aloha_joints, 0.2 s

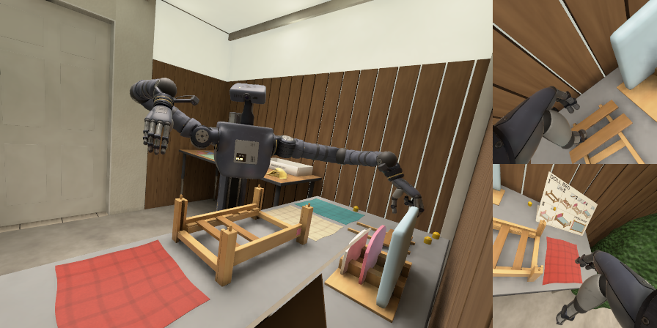R joints 11 120 5 121 104 -57 35, 443 -360 293, 0 0 -100, 100 0 0, 96, tips 15 -12 123, 21 106 124, 4 106 125, -13 107 122, -28 104 102. L joints 68 82 -63 91 65 -67 40, 538 562 137, 0 -1 -100, -88 -47 1, 41, tips 15 -18 125, 24 -74 126, 6 -75 125, -10 -40 66, -21 -39 59. Torso joints 596. Base. Camera 1195 -282 390, -95 26 -16, 24 96 13
[1.191, 1.435, -1.091, 1.588, 1.130, -1.162, 0.696, 0.43, 0.015, -0.018, 0.125, 0.024, -0.074, 0.126, 0.006, -0.075, 0.125, -0.010, -0.040, 0.066, -0.021, -0.039, 0.059, 0.189, 2.097, 0.090, 2.105, 1.812, -0.991, 0.610, 1.00, 0.015, -0.012, 0.123, 0.021, 0.106, 0.124, 0.004, 0.106, 0.125, -0.013, 0.107, 0.122, -0.028, 0.104, 0.102, 0.596, 0.000, 0.000, 0.000]

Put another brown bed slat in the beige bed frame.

[1.220, 1.394, -1.201, 1.476, 1.101, -1.074, 0.716, 0.43, 0.015, -0.018, 0.125, 0.024, -0.074, 0.126, 0.006, -0.075, 0.125, -0.010, -0.040, 0.066, -0.020, -0.039, 0.059, 0.190, 2.097, 0.090, 2.105, 1.813, -0.992, 0.609, 1.00, 0.015, -0.012, 0.123, 0.021, 0.106, 0.124, 0.004, 0.106, 0.125, -0.013, 0.107, 0.122, -0.028, 0.104, 0.102, 0.596, 0.000, 0.000, 0.000]
